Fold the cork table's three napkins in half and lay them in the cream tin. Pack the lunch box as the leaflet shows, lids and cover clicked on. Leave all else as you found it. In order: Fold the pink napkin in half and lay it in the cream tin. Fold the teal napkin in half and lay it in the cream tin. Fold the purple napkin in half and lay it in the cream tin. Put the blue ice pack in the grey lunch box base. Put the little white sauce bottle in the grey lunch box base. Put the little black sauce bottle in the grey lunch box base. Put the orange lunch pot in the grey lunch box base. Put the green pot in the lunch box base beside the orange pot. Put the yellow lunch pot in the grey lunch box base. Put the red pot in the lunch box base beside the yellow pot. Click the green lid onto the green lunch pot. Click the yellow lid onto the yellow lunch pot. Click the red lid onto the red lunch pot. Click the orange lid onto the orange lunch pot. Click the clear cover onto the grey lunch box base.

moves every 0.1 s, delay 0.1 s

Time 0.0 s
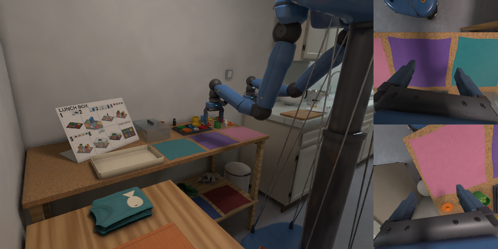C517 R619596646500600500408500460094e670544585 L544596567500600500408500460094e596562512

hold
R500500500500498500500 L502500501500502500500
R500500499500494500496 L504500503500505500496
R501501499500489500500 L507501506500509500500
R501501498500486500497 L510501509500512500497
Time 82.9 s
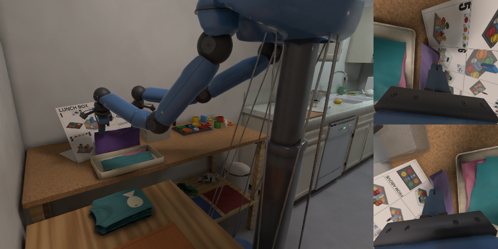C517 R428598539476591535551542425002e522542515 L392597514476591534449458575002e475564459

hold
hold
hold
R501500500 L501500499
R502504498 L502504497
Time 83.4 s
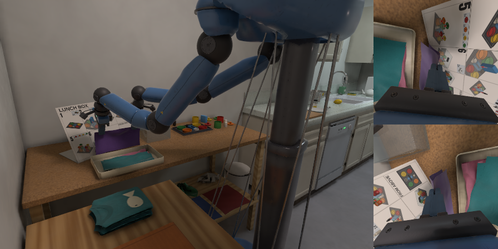C517 R428598539476591535551542425002e522542515 L392598514477591534449458575002e475564459

R504508494 L504509494
R506512490 L506512491
R508514488 L508514488
R510513487 L509513486
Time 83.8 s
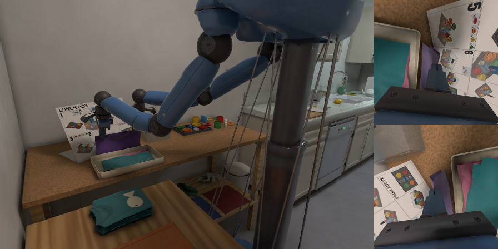C517 R430602536476591535551542425002e524545514 L394602511477591534449458575002e477566457

R510512485 L511512485
R511510484 L511510484
R511509483 L511509483
R512510483 L512509483
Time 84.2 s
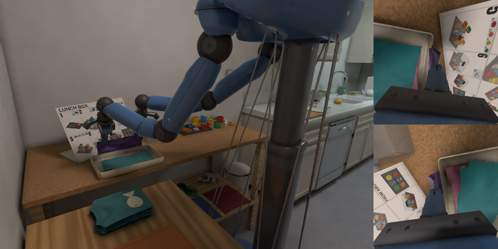C517 R435607529476591535551542425002e528550511 L398607504476591534449458575002e483571452

R512509483 L512510483
R511509483 L511510483
R511510483 L511510484
R511511484 L511510484
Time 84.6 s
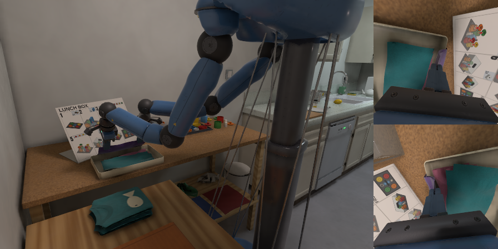C517 R440612521476591535551542425002e533556507 L404612497477591535449458575002e489575448

R511511484 L511511484
R511511484 L511511484
R510511484 L510511484
R510511484 L510511484
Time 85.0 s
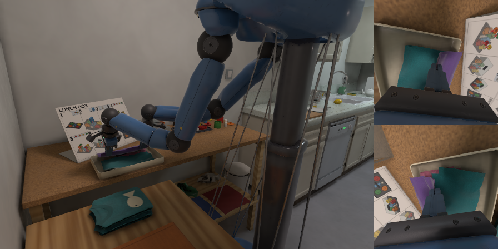C517 R445617514476591535551542425002e538560504 L408617489477591534449458575002e496578444

R510512485 L511512484
R510512485 L510512485
R510512485 L509512486
R508510488 L508510488
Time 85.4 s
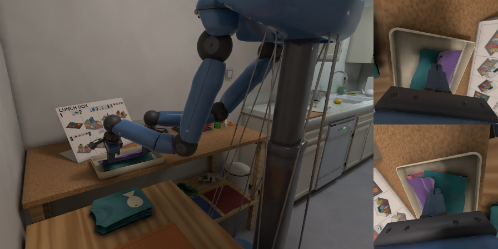C517 R449622507476591535551542425002e541562502 L413622483477591535449458575002e502580440

R506507492 L505506492
L503503496
hold
hold
